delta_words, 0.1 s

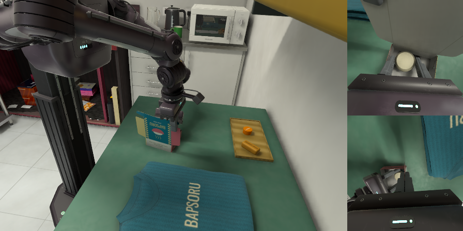R 22 436 611, 9 99 11, -37 13 -92, 0. L -10 542 673, -13 76 -63, -98 0 19, 51. Base. Camera 568, 2 53 84, 100 -4 0

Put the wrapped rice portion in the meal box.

R right 0 L down 6 tipaway 0 open 15 B500500500
